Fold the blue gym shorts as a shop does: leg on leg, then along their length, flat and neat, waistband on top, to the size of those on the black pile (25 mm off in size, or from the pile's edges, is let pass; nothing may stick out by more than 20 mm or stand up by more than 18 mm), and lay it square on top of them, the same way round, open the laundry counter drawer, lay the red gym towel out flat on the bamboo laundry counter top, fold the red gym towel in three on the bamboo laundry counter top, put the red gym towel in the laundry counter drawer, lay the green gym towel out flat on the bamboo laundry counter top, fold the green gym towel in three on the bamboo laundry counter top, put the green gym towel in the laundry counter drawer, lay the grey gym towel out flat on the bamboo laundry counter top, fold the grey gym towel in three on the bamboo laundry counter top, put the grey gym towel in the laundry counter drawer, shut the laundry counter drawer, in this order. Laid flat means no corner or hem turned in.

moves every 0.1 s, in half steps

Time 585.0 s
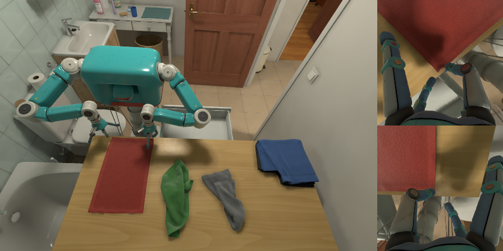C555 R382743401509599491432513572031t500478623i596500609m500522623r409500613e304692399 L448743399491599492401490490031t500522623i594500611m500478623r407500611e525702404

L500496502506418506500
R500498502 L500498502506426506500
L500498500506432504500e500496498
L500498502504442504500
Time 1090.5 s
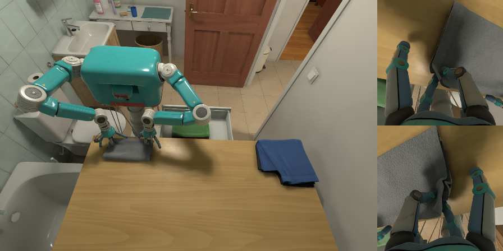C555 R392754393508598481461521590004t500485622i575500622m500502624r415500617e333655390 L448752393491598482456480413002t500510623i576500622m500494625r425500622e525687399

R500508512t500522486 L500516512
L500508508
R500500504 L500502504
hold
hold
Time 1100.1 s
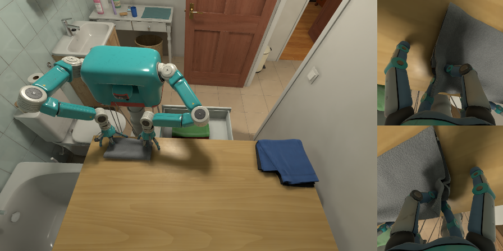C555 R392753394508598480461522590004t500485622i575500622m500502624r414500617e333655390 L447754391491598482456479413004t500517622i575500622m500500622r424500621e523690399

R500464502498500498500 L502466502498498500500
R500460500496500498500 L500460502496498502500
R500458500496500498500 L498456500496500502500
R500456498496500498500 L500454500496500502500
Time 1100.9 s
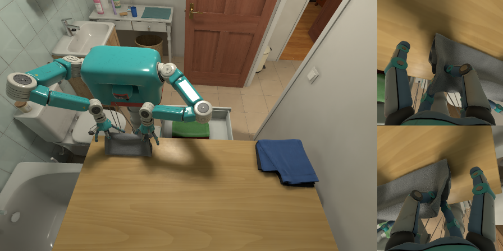C555 R392736392511596474462528588004t500485622i575500622m500502623r414500617e328642395 L447736390488596476457473414004t500517622i575500622m500500622r424500621e525680398

R500456494496500498500 L500456496494500502500
R500460492494500498500 L500458496496500502500e506472502
R500462490494502498500 L500460492494500502500e506468502
R500464488494502498500 L500462488494502502500
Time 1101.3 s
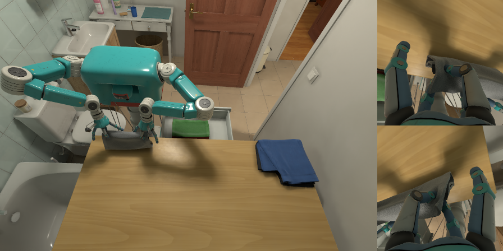C555 R392727390512595471463532587004t500485622i575500622m500502623r415500617e326636398 L447728388487595472457469415004t500517622i575500622m500501622r424500621e526674399

R500464484496504498500 L500466482494502502500
R501466478496504498500 L501466476494502502500
R501468472494504498500 L501468470494502502500
R501470468494504496500e494484510 L501470466494504502500
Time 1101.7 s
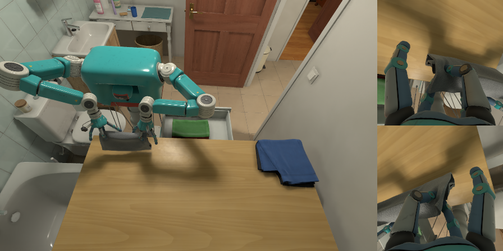C555 R392721384513593467466536587004t500485622i575500622m500502623r415500617e323633401 L447721382485594468456465417004t500518622i575500622m500501622r424500621e527670400

R501472468496504496500 L501474464
R501476468496504498500 L503476464496502500500
R501478468496504498500 L503478464494502500500
R501480468496504498500 L503480466494502502500
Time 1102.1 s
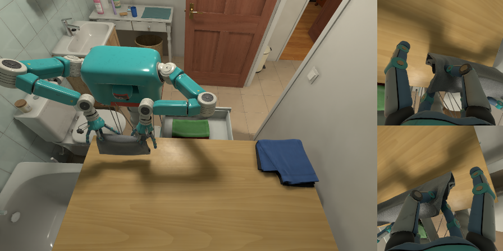C555 R393716377514592464469539587004t500485622i575500622m500502623r415500617e322631402 L447717374483592466455462419003t500518622i575500622m500501622r424500622e528667400

R501482470496504498500 L501482468496502502500
R501486476496504498500 L501486472496502502500
R500490486 L502490484
hold
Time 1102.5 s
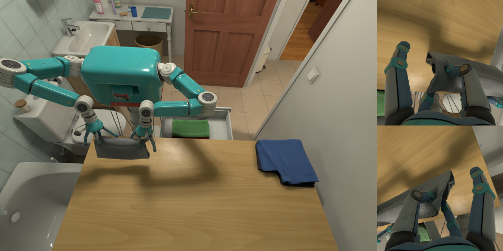C555 R393714372514591462472541587004t500485622i575500622m500502623r415500617e322631402 L447714369482592464455460420003t500518622i575500622m500501622r424500622e529667401

hold
R500498502
hold
L500498502
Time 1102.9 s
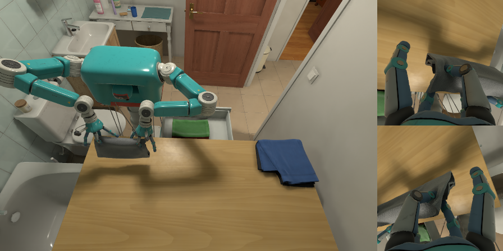C555 R393714372514591462472541587004t500485622i575500622m500502623r415500617e322631402 L447714369482592464455460420003t500518622i575500622m500501622r424500622e529667401

hold
hold
hold
hold
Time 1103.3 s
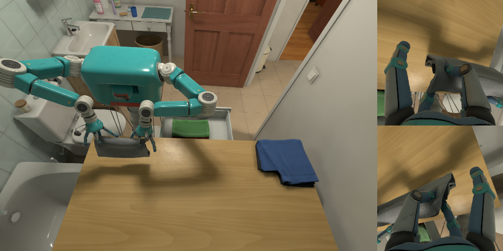C555 R393714372514591462472541587004t500485622i575500622m500502623r415500617e322631402 L447715369482592464455460420003t500518622i575500622m500501622r424500622e529667401

hold
hold
hold
hold
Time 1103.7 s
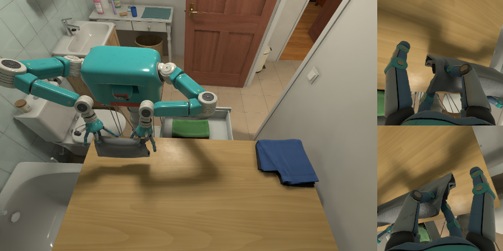C555 R393714372514591462471541587004t500485622i575500622m500502623r415500617e322631402 L447715369482592464455460420003t500518622i575500622m500501622r424500622e529667401

hold
R504496496500504498500 L504496490498502498500
R508496492500506498500 L505496476498506498500
R510496488498508498500 L507494468498506500500
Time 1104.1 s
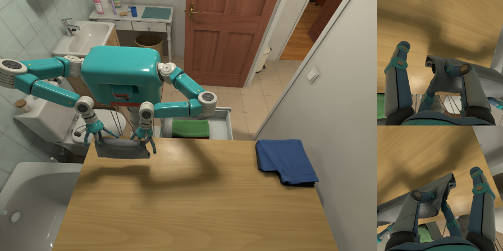C555 R394714370514591461474541588004t500485622i575500622m500502623r414500617e322631402 L448714365482591464452460422003t500518622i575500622m500501622r424500622e529667401

R512496486498508496500 L509494466498506500500
R512496484498510496500 L509494462496508500500
R512496484498510496500 L509494460496510500500
R516496482498510496500 L511494458496510500500
